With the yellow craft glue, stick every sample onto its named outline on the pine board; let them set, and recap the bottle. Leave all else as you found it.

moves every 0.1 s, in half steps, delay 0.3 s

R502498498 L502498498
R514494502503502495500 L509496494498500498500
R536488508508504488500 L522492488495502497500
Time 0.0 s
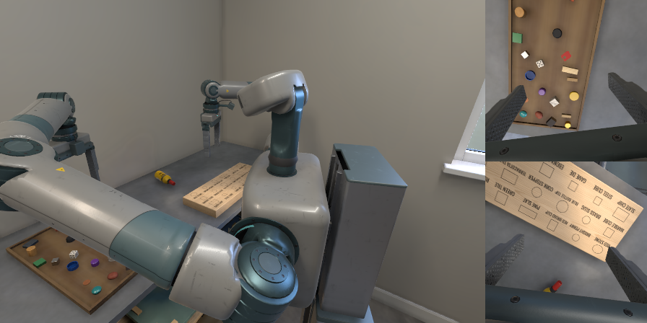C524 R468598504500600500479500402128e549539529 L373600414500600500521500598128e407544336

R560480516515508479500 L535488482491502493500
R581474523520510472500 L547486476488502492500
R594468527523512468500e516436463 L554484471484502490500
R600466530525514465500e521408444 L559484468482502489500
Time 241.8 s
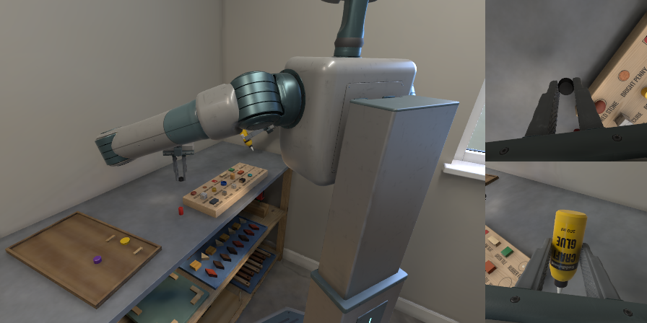C524 R505612593415549482495527596042e611565535 L434631499500600500599500515023e411560414

L602500598
L602500598
L600498599
L602500598
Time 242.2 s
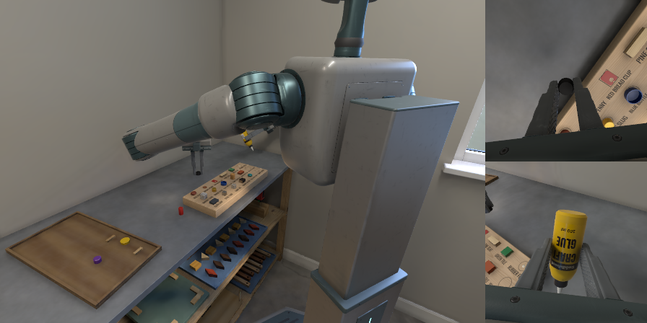C524 R505612593415549482495527596042e611565535 L451632515500600500599500515023e421564433

L602498598
L602498598
L600498599
L600500599e620476599
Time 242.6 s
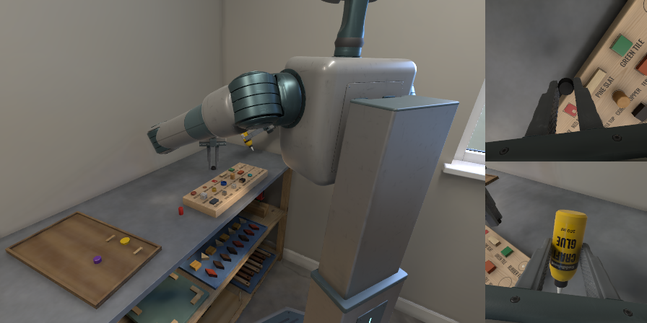C524 R505612593415549482495527596042e611565535 L468632532500600500599500515023e434565450

L597498595
L590498588
L575498573
L558498555
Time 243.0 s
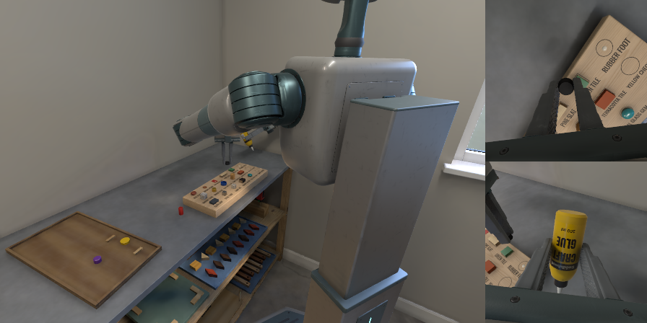C524 R506612593415549482495527596042e611565535 L484632549500600500599500515023e452563467

L539498536502500500500
hold
L507498505
hold
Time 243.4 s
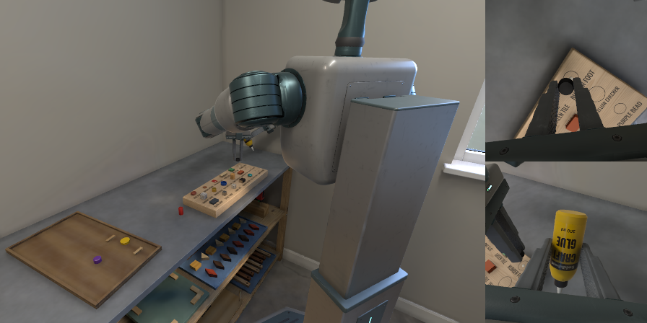C524 R506612593415549482495527596042e611565535 L497632561500600500599500515023e470559478

hold
hold
hold
hold
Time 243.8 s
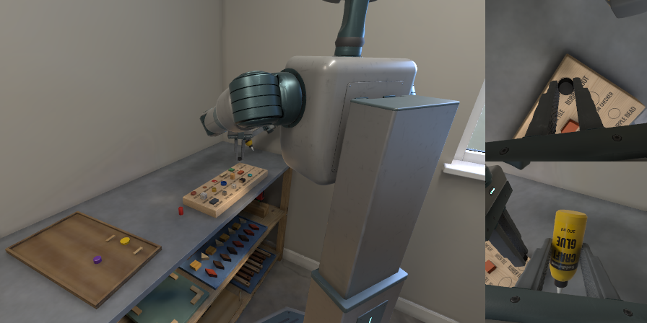C524 R506612593415549482495527596042e611565535 L498632563500600500599500515023e474558480

R499496494 L499498494
R497494494 L497498492
hold
R497496494
L499498494
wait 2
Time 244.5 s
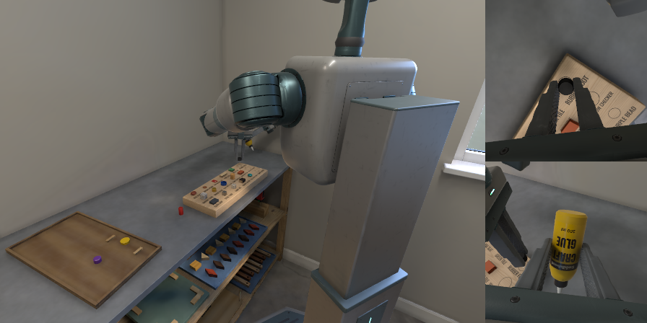C524 R505612593415549482495527596042e611565535 L498633562500600500599500515023e474558480

L500516490
L499532484498500500500
L499538482
L498532486
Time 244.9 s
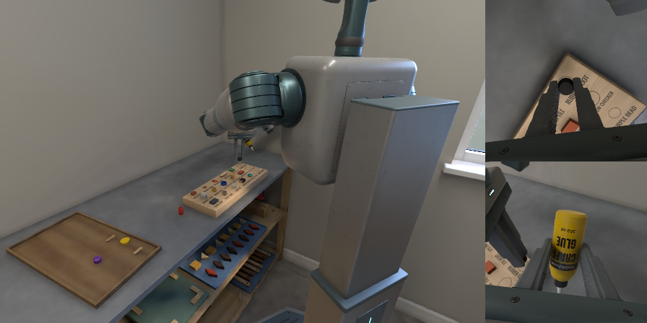C524 R505612593415549482495527596042e611565535 L498633562500600500599500515023e474558480

L500524490
L501520492
hold
L499504496
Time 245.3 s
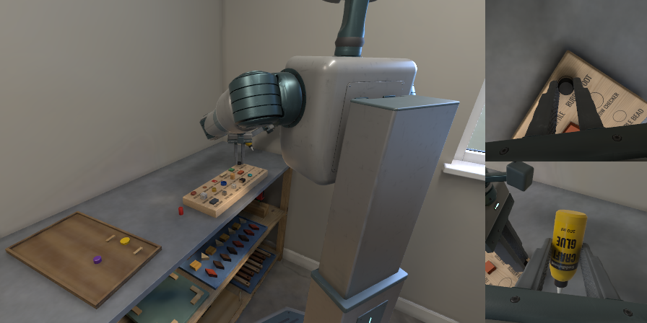C524 R505612593415549482495527596042e611565535 L498639560500600499599500515023e474561479

hold
hold
R499496496 L499498496
hold
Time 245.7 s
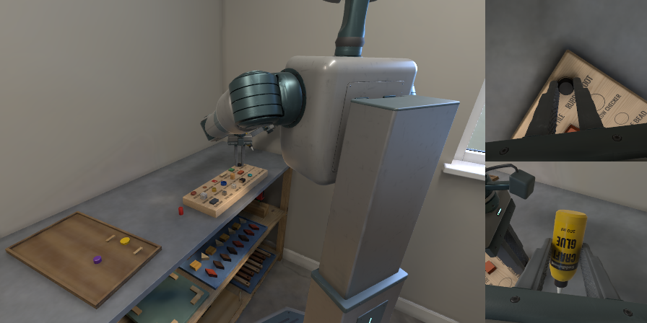C524 R505612593415549482495527596042e611565535 L498641560500600499599500515023e475562478

hold
hold
hold
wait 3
L499496496500500500517
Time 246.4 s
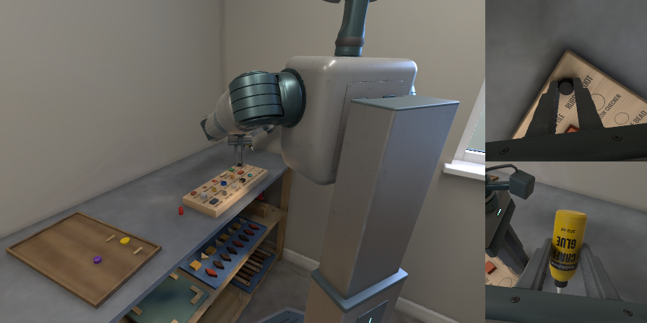C524 R505612593415549482495527596042e611565535 L498641560500600499599500515023e475562478

hold
hold
L499480496
L499454496
L486434478
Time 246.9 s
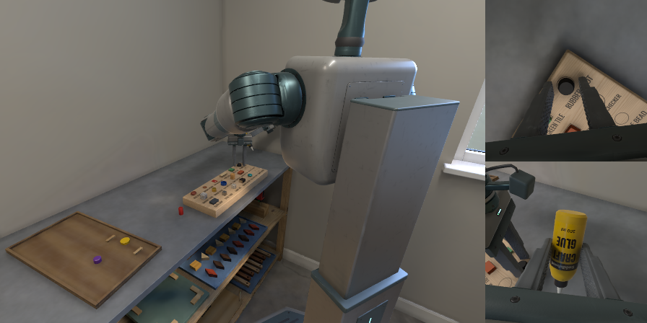C524 R505612593415549482495527596042e611565535 L498641560500600499599500515040e475562478

L467428449502502500500
L447444416
L431468392500504500500
L423488379e380522415
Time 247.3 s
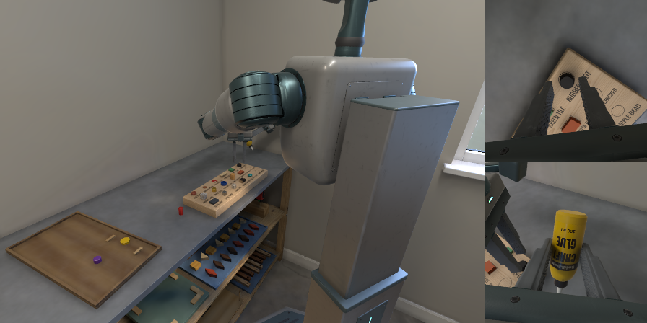C524 R505612593415549482495527596042e611565535 L497634559500600500599500515040e472561478

L420498376498504498500
L422502373498504498500
L422504373498504498500
L422504373498504498500
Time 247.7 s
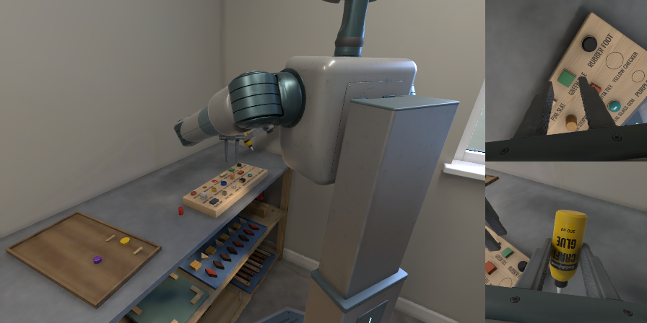C524 R505612593415549482495527596042e611565535 L486628543499600501599501513040e452564467

L420504374498504500500
L420502374498504500500
L420502374498504500500
L422502373498504498500
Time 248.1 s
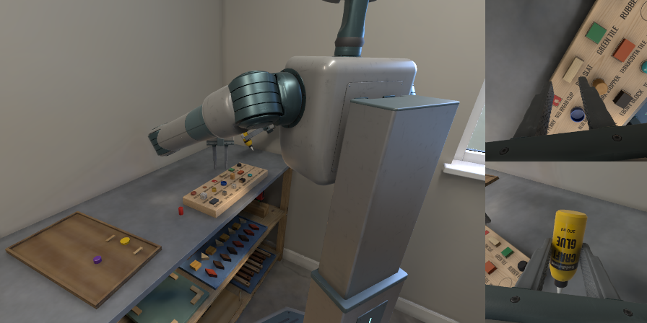C524 R505612593415549482495527596042e611565535 L473629523500600501599500511040e435567450

L422502375498504500500e433484379
L422502375500504500500e436476375
L422502377500504500500
L422502375498504500500
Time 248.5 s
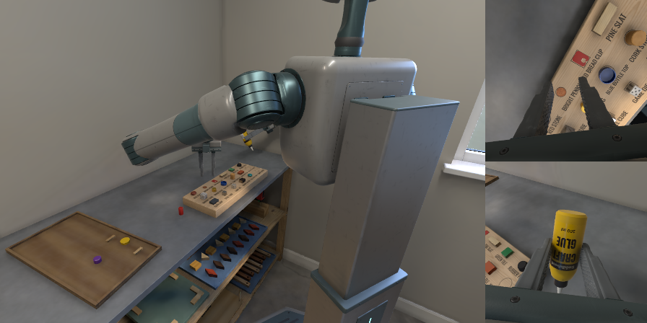C524 R505612593415549482495527596042e611565535 L460630503500600500600500508040e421567430

L422502377498504500500
L422502377498504500500
L422502377500504498500
L422502377500504498500
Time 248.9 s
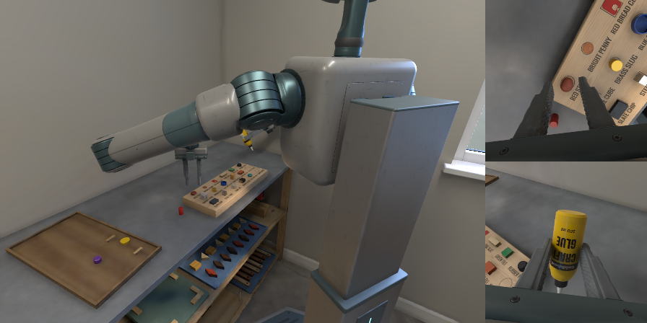C524 R505612593415549482495527596042e611565535 L446630483500600501600500506040e410563408

L422500377500504500500
R497498480 L422500377500504500500
R486498456 L424500377500504500500
R475500423 L424500377500504500500
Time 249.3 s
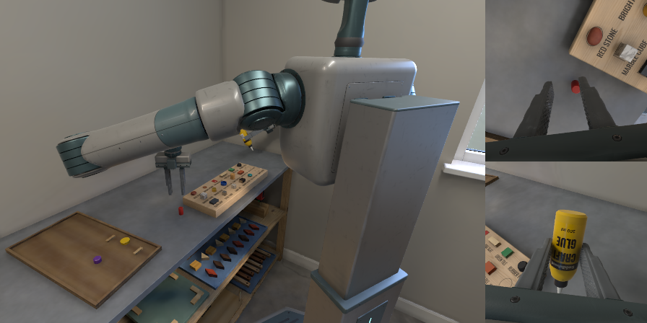C524 R505612592415549482495527596042e611565535 L433631463500600500600500504040e405556385

R466498396 L424500377500504502500
R459498379 L424506377498504502500
R458500369 L423514379498504500500
R463512376 L428526386500504500500
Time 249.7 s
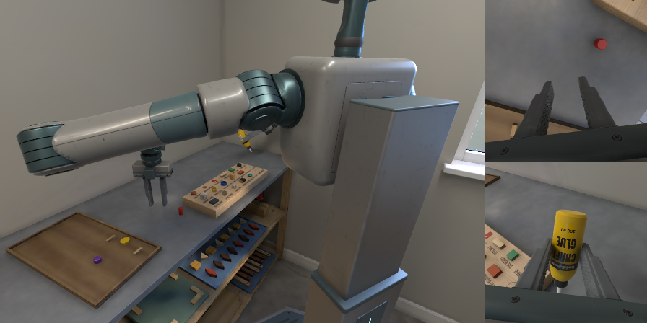C524 R502612585415550482495527596042e615567534 L420632443501600501600499501040e404544364

R474528393 L434538398500504500500
R491542422 L448542418
R505546455 L461538438
R511538480 L477526461500502502500
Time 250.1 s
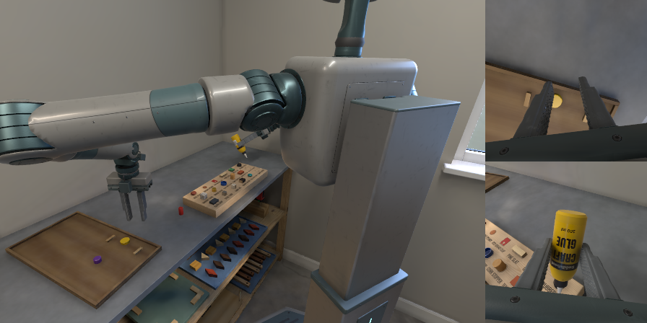C524 R494613565415550482496526596042e623572531 L407635424501600501600499499040e406531348

hold
hold
R504500497
L502498498
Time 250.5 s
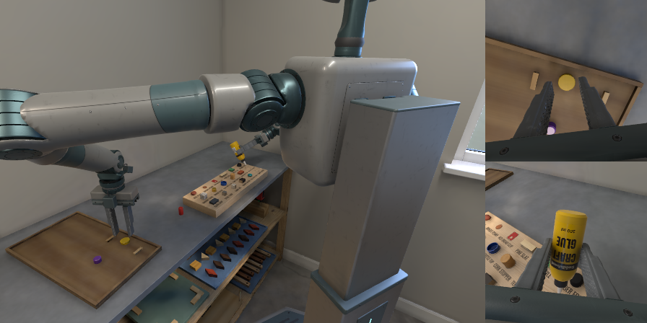C524 R494620557415549482495527596042e626576528 L401641414500600501600500498040e407526343

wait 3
R504498501 L504496501
hold
R504498501 L505496503
L504498501
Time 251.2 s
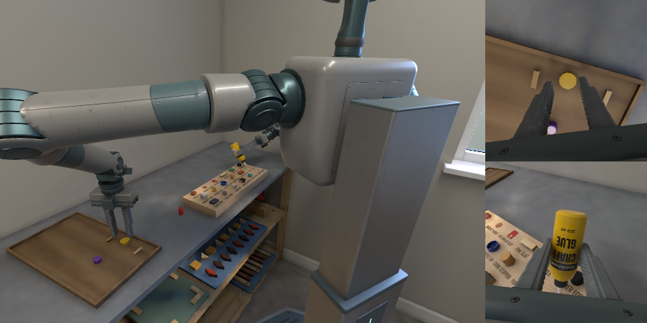C524 R494621557415549482495527596042e626577528 L400641413500600501600500497040e408525343

hold
R504496499
hold
R504498499
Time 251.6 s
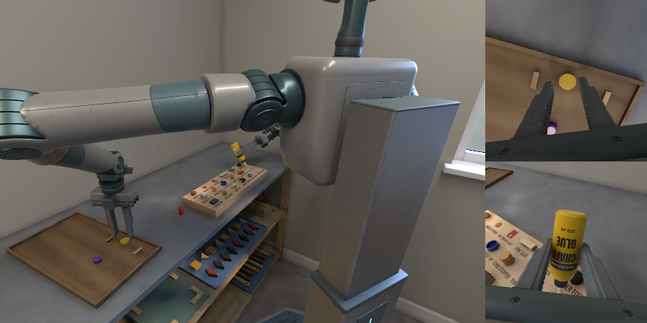C524 R495621558415549482495527596042e626577528 L400641414500600501600500497040e407526343

R506500497 L506508497
R508504497 L506518497498500500500
R511508496 L505526495
R511508496 L504528497
R511508496 L504526497
R511506494 L504522497
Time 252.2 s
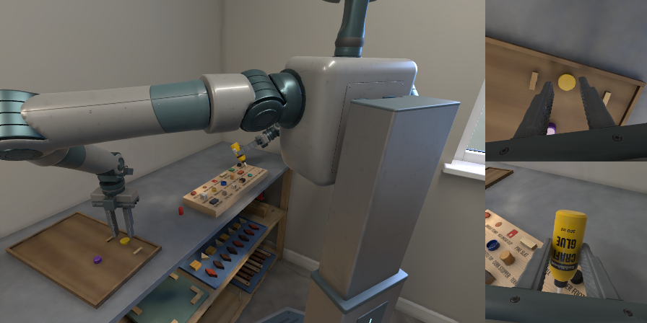C524 R495622557415549482495527596042e626577528 L401643414500600500600500497040e407526343

R509504494 L504514497
hold
L502500500
hold
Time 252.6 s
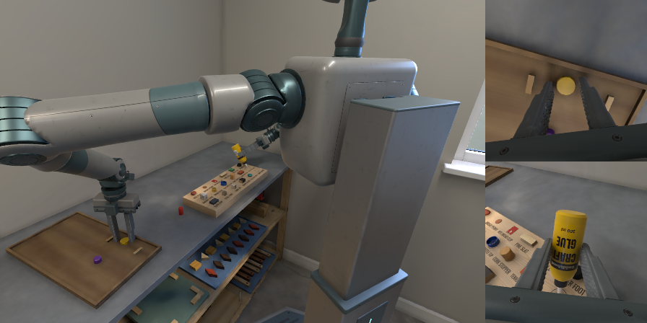C524 R496623557415549482495527596042e628578527 L401647413500600500600500497040e407529345

R502498500
hold
L502498500500500500486
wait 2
L504498499500500500495
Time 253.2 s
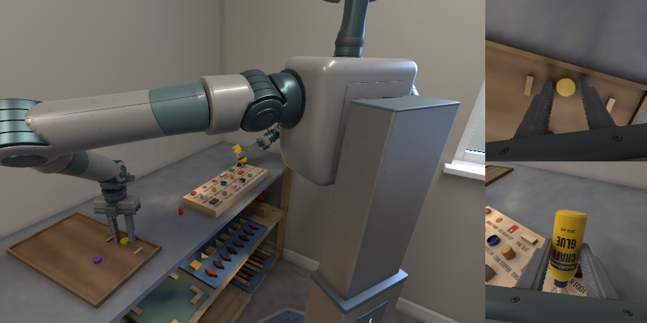C524 R497624557415549482495527596042e628578527 L401648413500600500600500497040e407530345

R500484500 L504482499
R494462503 L504454499
R492438515 L507422507
R496426537 L517400519
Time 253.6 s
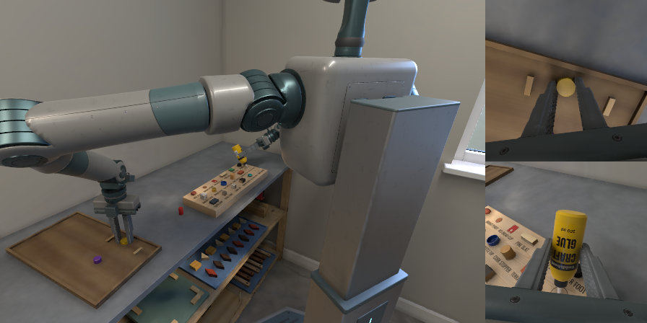C524 R497624557415549482495527596042e628578527 L401648413500600500600500497028e407530345

R509434565 L536406543
R524458591 L559432571
R533480602 L574462593
R537494599 L583484606e478576577
